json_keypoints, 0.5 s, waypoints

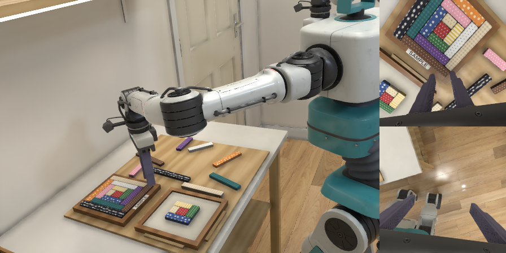R 316 -197 251, 0 0 -100, 0 -100 0, 128. L 394 515 63, -1 -1 -100, 96 -27 -1, 34. Camera -473 916 669, 75 -50 -43, -59 -80 -11
{"right": {"points": [315.8, -196.7, 371.4, 315.6, -122.9, 251.3, 315.6, -270.9, 251.6]}, "left": {"points": [395.2, 515.6, 182.6, 420.0, 507.6, 62.4, 368.5, 522.1, 62.7]}}

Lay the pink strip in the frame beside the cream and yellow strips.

{"right": {"points": [315.9, -196.9, 371.4, 315.6, -123.1, 251.3, 315.5, -271.1, 251.4]}, "left": {"points": [509.6, 494.9, 172.7, 534.5, 504.2, 52.6, 484.0, 486.4, 52.7]}}
